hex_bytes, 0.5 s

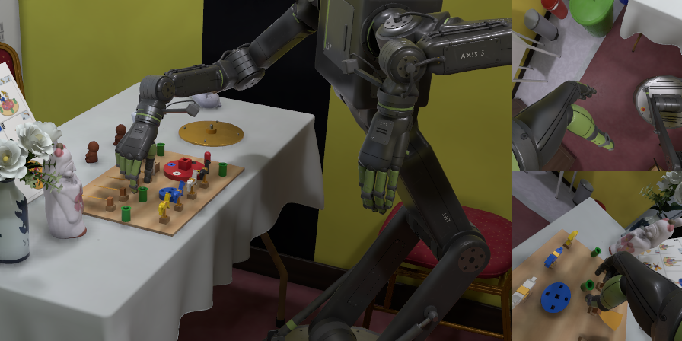R -219 843 1787, -1 100 0, -37 0 -93, 28, tips 15 17 124, 15 76 125, 6 44 74, -10 40 66, -21 39 60. L 264 607 1358, 37 82 42, 54 -57 62, 96, tips 15 12 123, 21 -106 124, 4 -106 125, -13 -107 122, -28 -104 102. Base. Camera 1635, 2 41 91, 100 -6 0

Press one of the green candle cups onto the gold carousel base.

80E80C8E2817814800CD18068508018057AD803800800800800800800800800800800800800800800800000800800800800800800800800800800800800800800800800800800
